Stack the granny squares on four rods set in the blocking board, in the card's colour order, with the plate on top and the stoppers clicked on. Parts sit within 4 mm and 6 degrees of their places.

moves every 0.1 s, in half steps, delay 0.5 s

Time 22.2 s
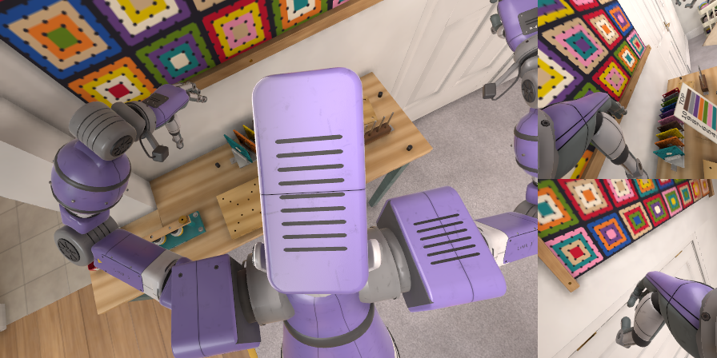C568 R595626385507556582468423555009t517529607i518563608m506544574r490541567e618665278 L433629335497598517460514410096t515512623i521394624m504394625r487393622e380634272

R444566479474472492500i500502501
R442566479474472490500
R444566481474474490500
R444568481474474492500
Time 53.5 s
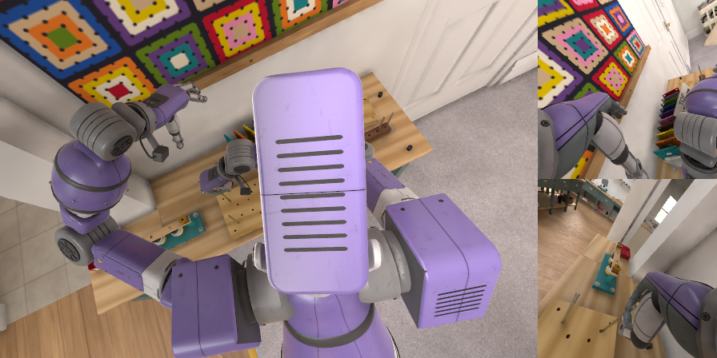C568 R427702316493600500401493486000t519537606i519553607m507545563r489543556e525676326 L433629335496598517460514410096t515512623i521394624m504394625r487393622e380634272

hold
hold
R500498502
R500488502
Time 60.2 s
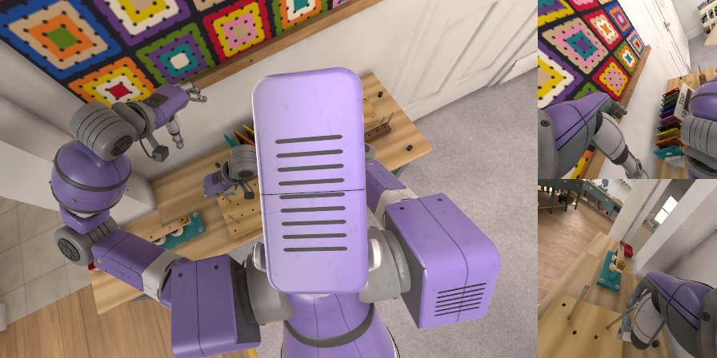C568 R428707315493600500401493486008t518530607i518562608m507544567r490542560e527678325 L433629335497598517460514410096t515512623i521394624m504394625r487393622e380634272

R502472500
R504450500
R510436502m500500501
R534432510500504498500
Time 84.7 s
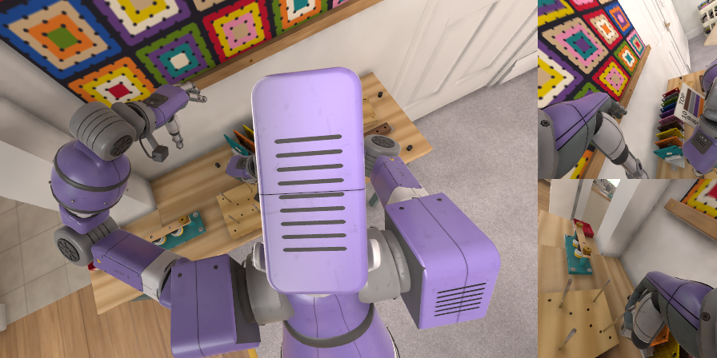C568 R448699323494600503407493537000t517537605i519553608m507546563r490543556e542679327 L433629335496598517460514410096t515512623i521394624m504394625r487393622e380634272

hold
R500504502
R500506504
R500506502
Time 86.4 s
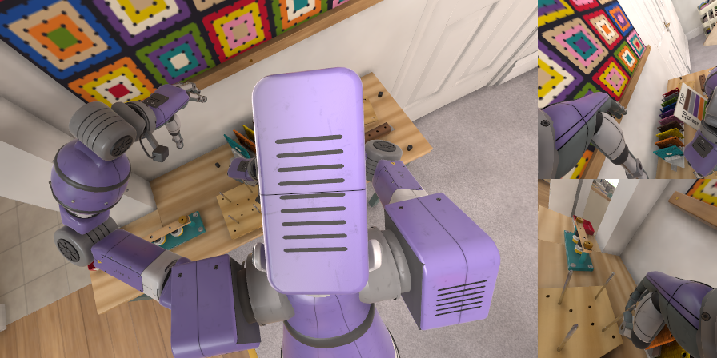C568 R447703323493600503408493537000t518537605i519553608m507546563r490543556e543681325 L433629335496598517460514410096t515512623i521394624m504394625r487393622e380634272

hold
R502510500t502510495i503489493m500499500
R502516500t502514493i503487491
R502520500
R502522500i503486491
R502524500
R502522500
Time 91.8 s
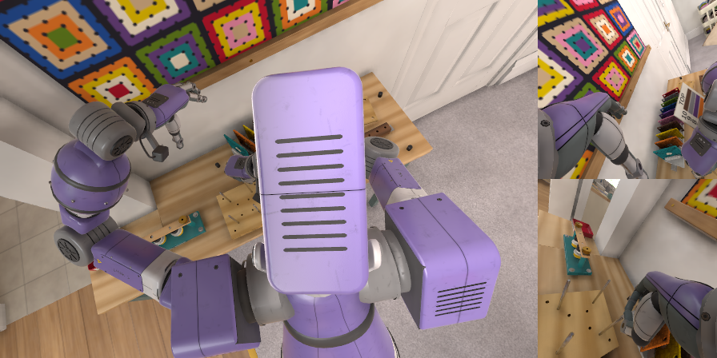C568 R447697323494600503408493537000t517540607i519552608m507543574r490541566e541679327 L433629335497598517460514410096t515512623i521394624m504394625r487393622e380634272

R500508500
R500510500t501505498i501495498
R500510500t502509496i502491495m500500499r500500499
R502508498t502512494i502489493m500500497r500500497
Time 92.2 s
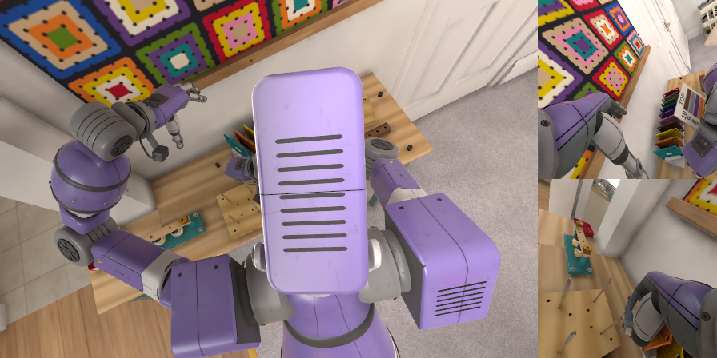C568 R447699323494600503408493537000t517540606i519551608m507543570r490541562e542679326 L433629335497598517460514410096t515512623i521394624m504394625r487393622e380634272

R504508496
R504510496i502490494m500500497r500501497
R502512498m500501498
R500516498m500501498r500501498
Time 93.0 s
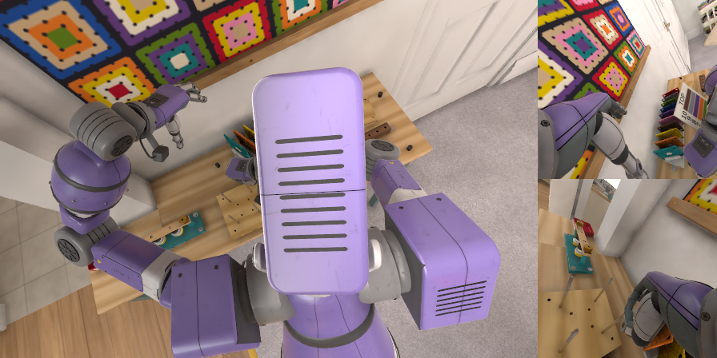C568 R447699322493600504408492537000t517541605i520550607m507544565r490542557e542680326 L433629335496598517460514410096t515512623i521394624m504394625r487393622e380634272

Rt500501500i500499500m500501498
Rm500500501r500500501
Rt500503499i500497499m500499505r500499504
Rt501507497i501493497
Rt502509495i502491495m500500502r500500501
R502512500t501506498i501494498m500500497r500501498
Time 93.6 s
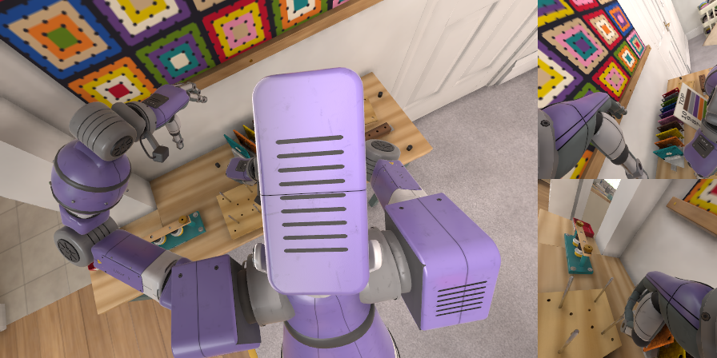C568 R447699322493600504408492537000t517540605i520551606m507546561r489544555e542680326 L433629335496598517460514410096t515512623i521394624m504394625r487393622e380634272

R502506500t501501500i501498500m500500497
R502498500t500499501i500500502
R500490498i500500501m500500502r500499501
R500476498t500501500i500499500m500499504r500498503
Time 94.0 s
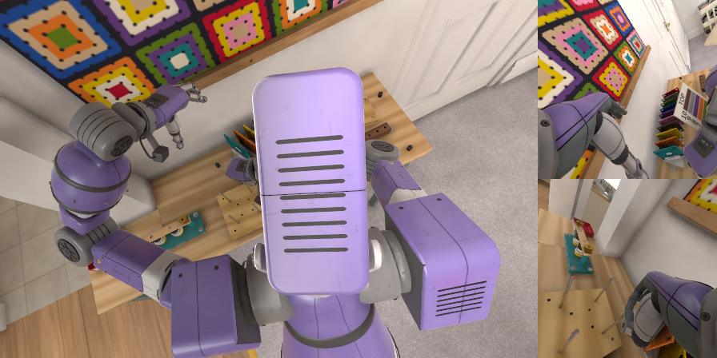C568 R447700322493600504408492537000t517541604i520551605m507545565r490543558e542680326 L433629335496598517460514410096t515512623i521394624m504394625r487393622e380634272

R500454500t501506497i501494497
R500444502t502511494i502490494m500500501r500500501
R500448500m500501499r500501499e486468518
R500466498t502511494i502490493m500501498r500501498
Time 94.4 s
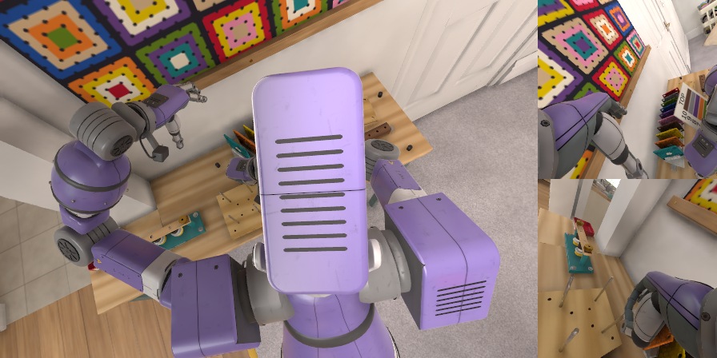C568 R447698322494600503407493537000t517539605i520552607m507545564r490543557e542680326 L433629335497598517460514410096t515512623i521394624m504394625r487393622e380634272

R500482500i502490493m500501498r500501498
Ri502490494m500500498r500501498
Rt501506498i501495497m500500497r500501498
R500500500t501501500i500499499r500501498
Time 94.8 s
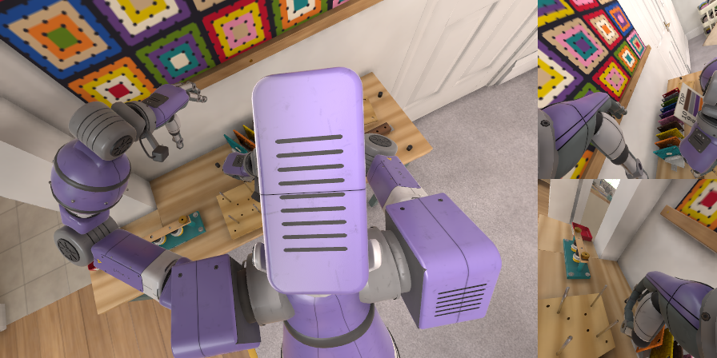C568 R447689322494600503408493537000t517540605i519551607m507544566r490542558e539675329 L433629335497598517460514410096t515512623i521394624m504394625r487393622e380634272

Ri500499500r500500499
Rt501495506i499507508m499498506
Rt500479516i498525518m498500531r500499502
Rt497460518i501543517m498522555r500497506
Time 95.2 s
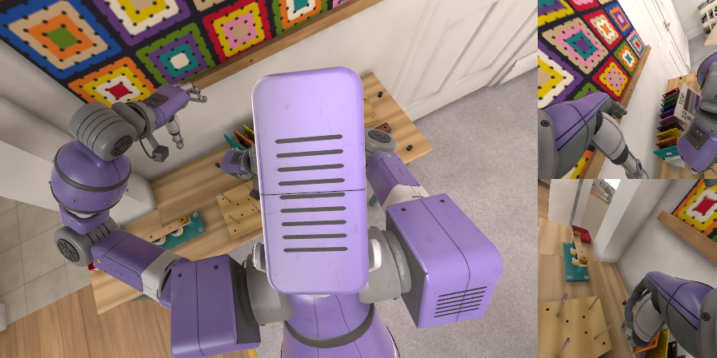C568 R447686322494600503407493537000t517540606i520551607m507545563r489544556e538673330 L433629335497598517460514410096t515512623i521394624m504394625r487393622e380634272

Rt498459511i505543507m499558554r500499507
Rt499469501i504526499m501555531r500498508
Rt500485498i504511498
Rt499493498i502506498m501517499r500499504
Ri502503499m501510500
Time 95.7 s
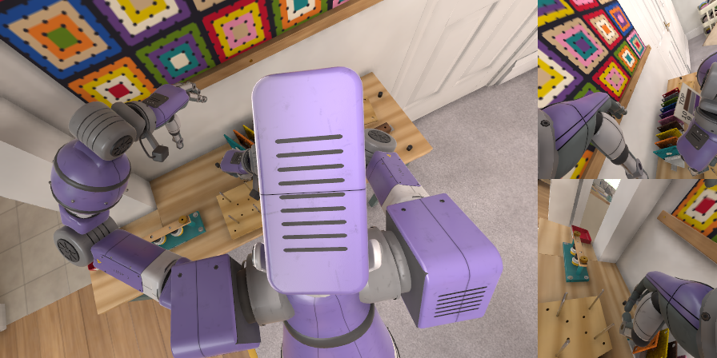C568 R447686322494600503408493537012t518527618i517568623m505541581r490543556e538673330 L433629335497598517460514410096t515512623i521394624m504394625r487393622e380634272

Rt500499500
hold
hold
hold
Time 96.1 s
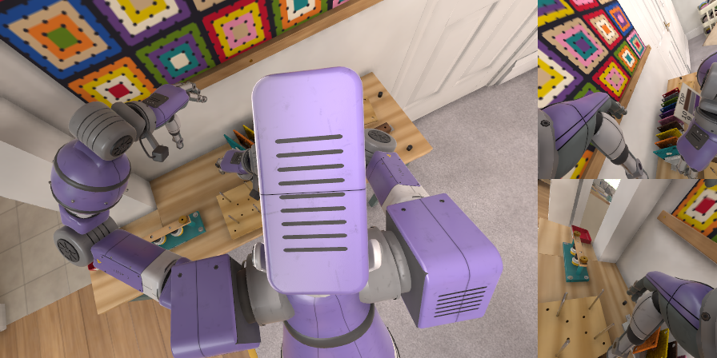C568 R447686322494600503408493537096t515489623i523604625m506600625r490540565e538673330 L433629335497598517460514410096t515512623i521394624m504394625r487393622e380634272

hold
R506488508504494500500t500510501i500490501m500494500
R512474516508490500500t500516501i500485501m500488500
R522456528512482502500t500515501i500486501m500488500
R528444536516476504500t500512500i500488500m500488500
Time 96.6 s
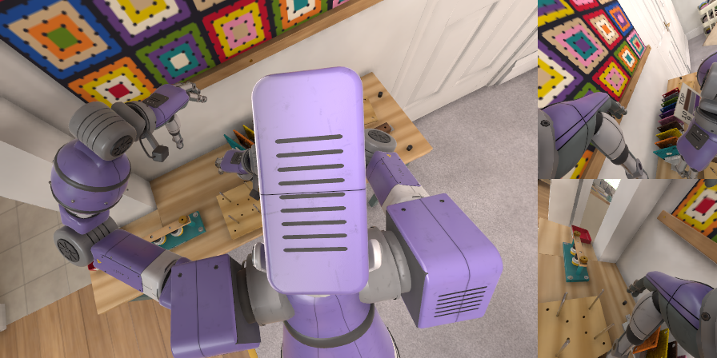C568 R447686322494600503408493537096t515488623i524606624m507607625r490540566e538673330 L433629335497598517460514410096t515512623i521394624m504394625r487393622e380634272

R533434544520474504500t500513500i500488500m500488500
R537432547522472502500t500514500i500489500m500488500
R537432549522470502500t500512500i500488500m500488500
R535440550522470504500t500510500i500488500m500488500
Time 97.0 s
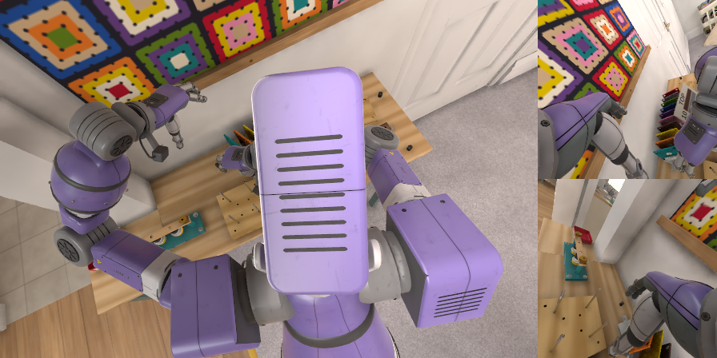C568 R451680327492599509404490528075t515503624i524591625m507595625r490540566e541670332 L433629335497598517460514410096t515512623i521394624m504394625r487393622e380634272

R533450554522470506500t500509500i500488500m500488500
R531468558520472506500t500509500i500488500m500488500
R531490560520472508500t500510500i500494500m500488500
R531514560522472508500t500503500i500494500m500495500
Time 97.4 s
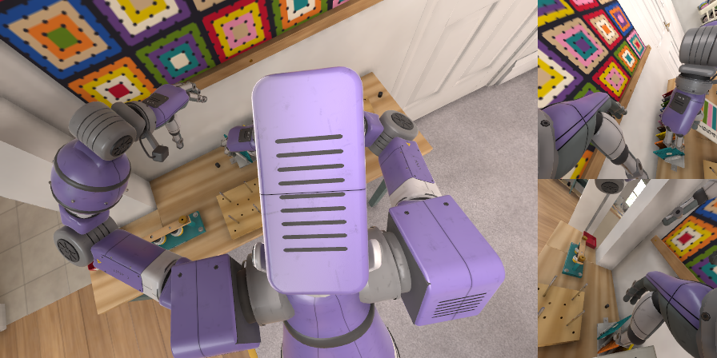C568 R457667336487597521401485508048t515517624i524578626m507581625r490540566e550661336 L433629335497598517460514410096t515512623i521394624m504394625r487393622e380634272

R533534558522472510500t500504500m500494500
R533544556520472512500t500501499i500498499m500498499
R533552554520472512500t500509497i499496498m500495498r500500499
R533552552520472512500t500501500i500499500m500499500r501500500
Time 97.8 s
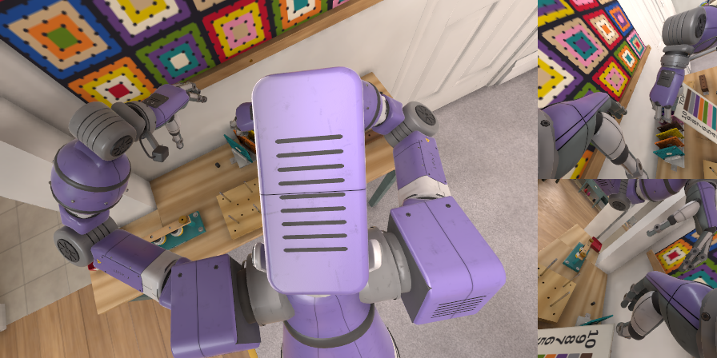C568 R464660348477592532403481484022t515528625i524563626m507566626r490540566e560658336 L433629335497598517460514410096t515512623i521394624m504394625r487393622e380634272

R533552550520470512500t500507498i499496499m500496499r500500499
R535556550522470510500t501512496i499494498m499494498r500500497
R535554548520470506500t500498501i500502501m500501501r500500501
R537554547518468504500t500498501i500502501m500501501r500500501
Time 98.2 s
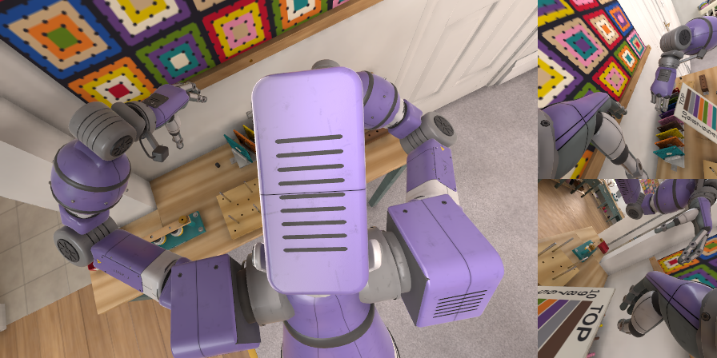C568 R470668361462584539411477462012t515533624i524560625m507561624r490540566e570665331 L433629335497598517460514410096t515512623i521394624m504394625r487393622e380634272

R537550545516468498500t499492503i501505502m500504502r500500502
R539548541512468492500
R534546532508470488500
R530550526506476486500
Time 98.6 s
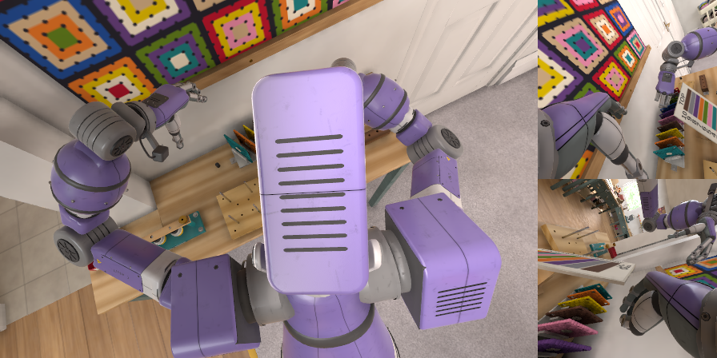C568 R477679371447575540423477440000t516542621i523555624m506556624r490540564e574671327 L433629335497598517460514410096t515512623i521394624m504394625r487393622e380634272

R518548514502486490500
R506540504500494494500
R500524500
R500508500
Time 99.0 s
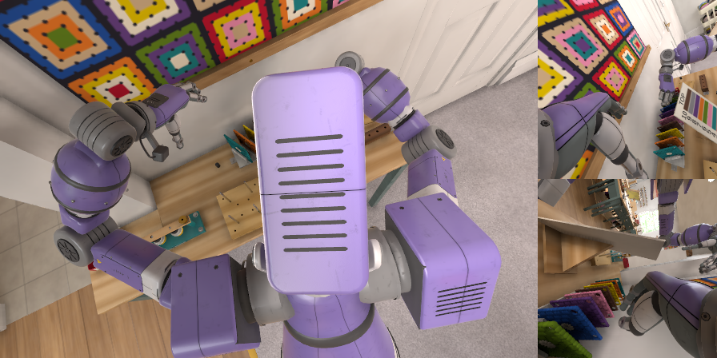C568 R485689380441573533439485422011t515534624i524560626m506560625r490540566e569670329 L433629335496598517460514410096t515512623i521394624m504394625r487393622e380634272

hold
hold
hold
R498514500
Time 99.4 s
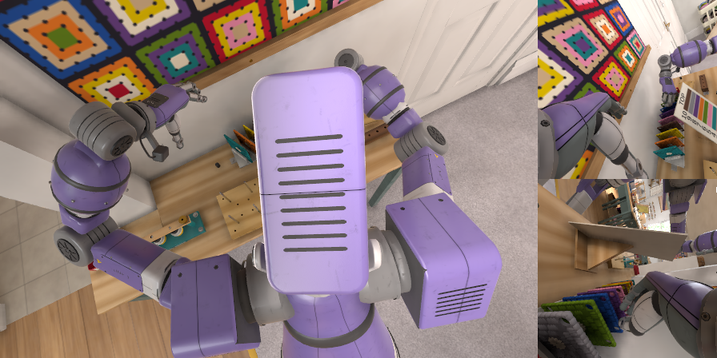C568 R487698381442576529444489418011t515534624i524560626m506560625r490540566e566670330 L433629335496598517460514410096t515512623i521394624m504394625r487393622e380634272

R496526500
R496532500
R498528500502502500500
R500518500
hold
R500500500
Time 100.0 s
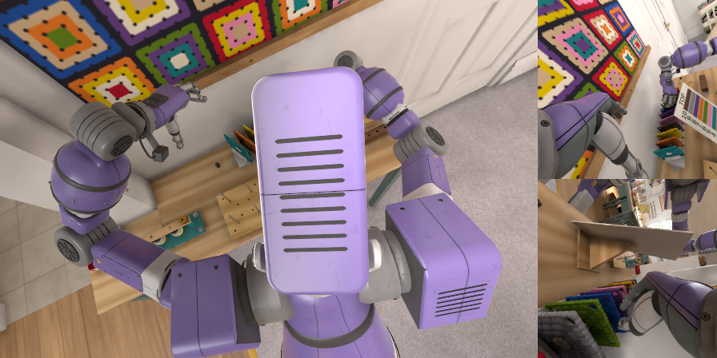C568 R486701381442576530444489418011t515534624i524560626m506560625r490540566e565671329 L433629335497598517460514410096t515512623i521394624m504394625r487393622e380634272

hold
Rt500502500i500496500m500497500
Rt500505500i500494500m500495500
Ri500494500m500495500
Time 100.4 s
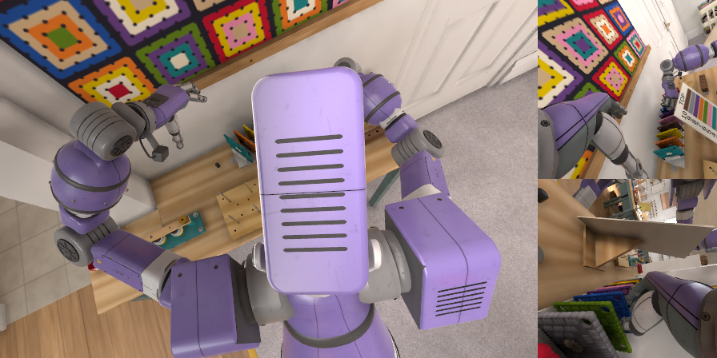C568 R486704381443576531443490419011t515534624i524560626m506560625r490540566e565673328 L433629335497598517460514410096t515512623i521394624m504394625r487393622e380634272

Rt500504500i500493499m500495499
Rt501503499i499497499m500498499
Rt501509497i498496498m500497498r500500498
Rt502515495i498494497m500495497r500500497
Rt502515495i498493497m500494497
R500498500i499492497r500500497
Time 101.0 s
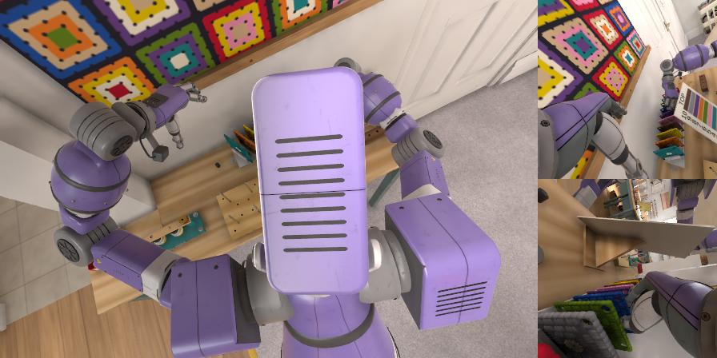C568 R486704381443576531443490419005t515536625i524556626m506556626r490540566e565673328 L433629335497598517460514410096t515512623i521394624m504394625r487393622e380634272

R500482500m499493497r500500497
R500464500
R500442500r500500497e510474512
R502432498e512470514
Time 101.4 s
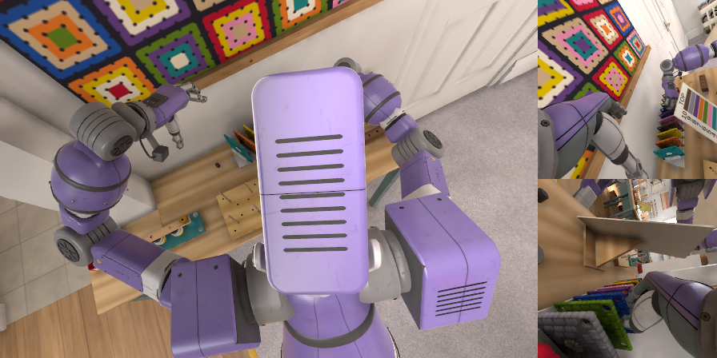C568 R486704381443576531443490419003t515538624i524555626m506555625r490540564e565673328 L433629335497598517460514410096t515512623i521394624m504394625r487393622e380634272

R514436492500498502500
R532454482500498506500r500501498
R558472469500496508500
R579484455498494510500
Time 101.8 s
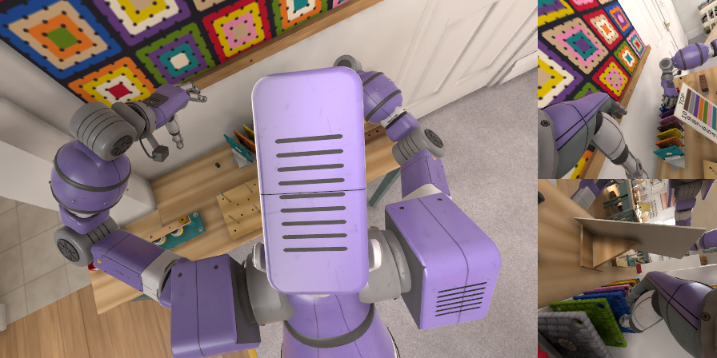C568 R486697381443576531443490419002t515538624i525555625m506555625r490541560e566670329 L433629335497598517460514410096t515512623i521394624m504394625r487393622e380634272

R589490449t502515495m500494497r500501498
R591490447496496506500
R595492451e583490449
R597494461498498500500
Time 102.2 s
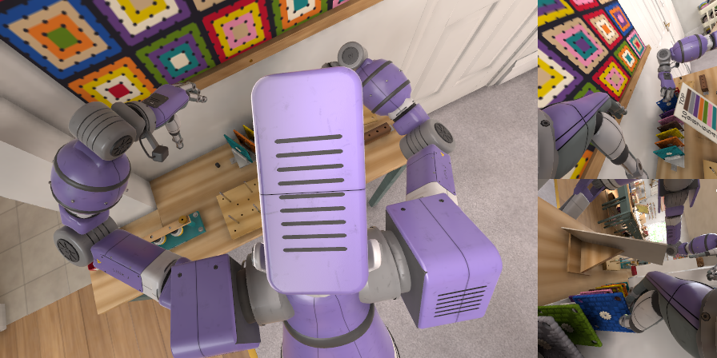C568 R491687379440574531444489418002t515538624i525554625m506555625r490541558e574668328 L433629335497598517460514410096t515512623i521394624m504394625r487393622e380634272

R600494471498500498500
R602494477498500496500
R602496481500500496500
R604496483500502496500
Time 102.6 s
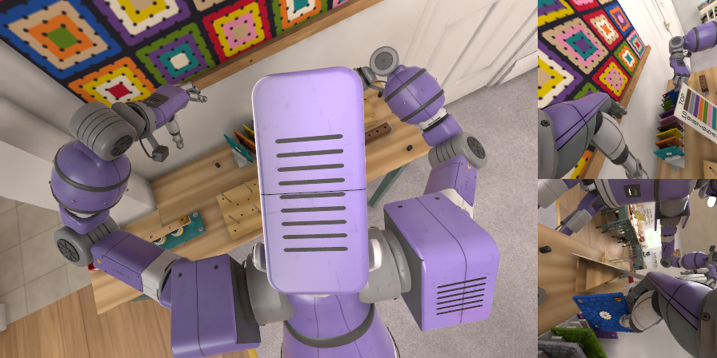C568 R510684368436572528447485417002t515538624i525554625m506555625r490542556e592669317 L433629335497598517460514410096t515512623i521394624m504394625r487393622e380634272

R606496485500502494500e551456455
R602496485500502494500
R600496487500502496500
R590496487502502496500
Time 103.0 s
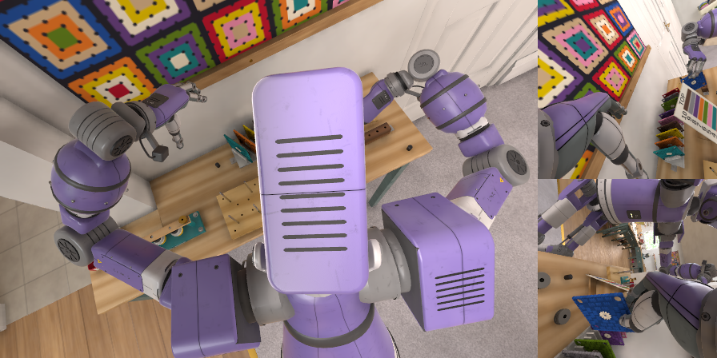C568 R531683362437573527446485417002t515538624i525554625m507555625r490542556e605664307 L433629335497598517460514410096t515512623i521394624m504394625r487393622e380634272

R572498491
R552498493500502496500
R524500496
R506500500
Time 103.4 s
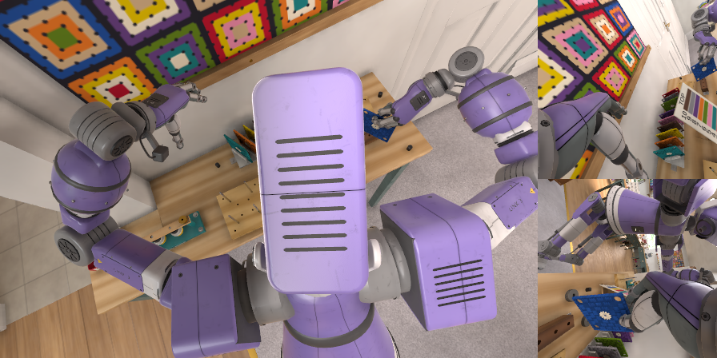C568 R556682358440575529444488418002t515538624i525554625m507555625r490542556e615655297 L433629335497598517460514410096t515512623i521394624m504394625r487393622e380634272

hold
R500500500
hold
B495503503
